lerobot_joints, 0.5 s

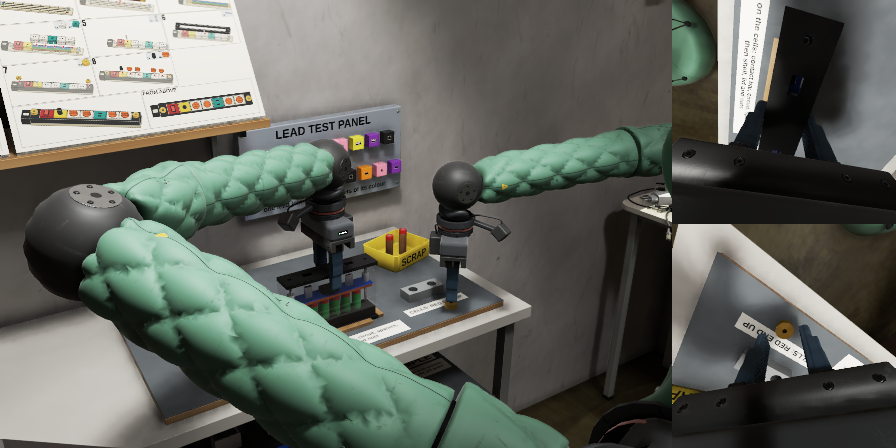R joints 105 56 -102 123 -84 85 -153, 644 -236 54, 0 0 -100, -62 78 0, 37. L joints 111 25 -105 100 107 -82 -28, 748 -20 117, 0 0 -100, 99 -17 0, 41. Torso joints 476. Camera -71 626 656, 72 -58 -39, -64 -77 -3
{"right_j1.pos": 104.7, "right_j2.pos": 56.3, "right_j3.pos": -102.2, "right_j4.pos": 122.7, "right_j5.pos": -83.6, "right_j6.pos": 85.4, "right_j7.pos": -153.0, "right_grip.pos": 34, "left_j1.pos": 110.6, "left_j2.pos": 25.2, "left_j3.pos": -104.5, "left_j4.pos": 100.3, "left_j5.pos": 107.0, "left_j6.pos": -81.6, "left_j7.pos": -28.4, "left_grip.pos": 37, "t1.pos": 476.1}

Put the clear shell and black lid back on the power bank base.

{"right_j1.pos": 104.7, "right_j2.pos": 56.3, "right_j3.pos": -102.2, "right_j4.pos": 122.7, "right_j5.pos": -83.6, "right_j6.pos": 85.4, "right_j7.pos": -153.0, "right_grip.pos": 34, "left_j1.pos": 109.7, "left_j2.pos": 25.2, "left_j3.pos": -104.7, "left_j4.pos": 100.5, "left_j5.pos": 106.2, "left_j6.pos": -81.0, "left_j7.pos": -28.1, "left_grip.pos": 34, "t1.pos": 476.2}
